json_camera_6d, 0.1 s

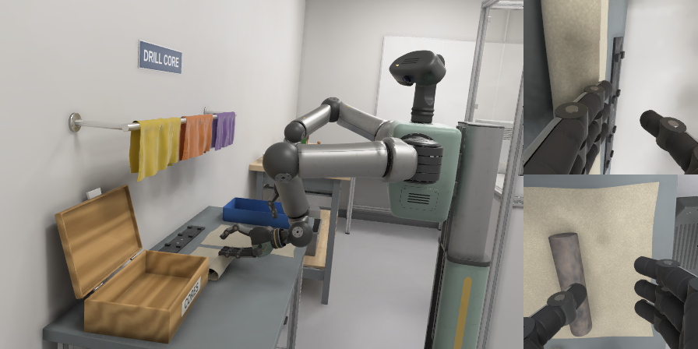R 82 153 1703, -8 98 17, 98 11 -19, 44, tips 0 -32 145, 23 30 147, 0 30 147, -23 30 146. L -106 226 1423, -95 21 24, -24 -97 -11, 27, tips 0 36 143, 23 -8 155, 0 -8 155, -23 -8 155. Base. Camera 534, 7 -98 -17
{"right": {"position": [0.082, 0.153, 1.703], "rotation": [0.206, -0.155, 0.966, 0.976, 0.109, -0.191], "gripper": 0.044, "thumb": [0.000, -0.032, 0.145], "index": [0.023, 0.030, 0.147], "middle": [0.000, 0.030, 0.147], "ring": [-0.023, 0.030, 0.146]}, "left": {"position": [-0.106, 0.226, 1.423], "rotation": [-0.214, 0.157, -0.964, -0.236, -0.966, -0.105], "gripper": 0.027, "thumb": [0.000, 0.036, 0.143], "index": [0.023, -0.008, 0.155], "middle": [0.000, -0.008, 0.155], "ring": [-0.023, -0.008, 0.155]}, "base": [0.000, 0.000, 0.000]}

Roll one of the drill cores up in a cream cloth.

{"right": {"position": [0.082, 0.153, 1.703], "rotation": [0.206, -0.156, 0.966, 0.976, 0.108, -0.191], "gripper": 0.044, "thumb": [0.000, -0.032, 0.145], "index": [0.023, 0.030, 0.146], "middle": [0.000, 0.030, 0.146], "ring": [-0.023, 0.030, 0.146]}, "left": {"position": [-0.109, 0.229, 1.425], "rotation": [-0.213, 0.160, -0.964, -0.247, -0.963, -0.105], "gripper": 0.036, "thumb": [0.000, 0.037, 0.143], "index": [0.023, -0.010, 0.155], "middle": [0.000, -0.017, 0.157], "ring": [-0.023, -0.008, 0.155]}, "base": [0.000, 0.000, 0.000]}
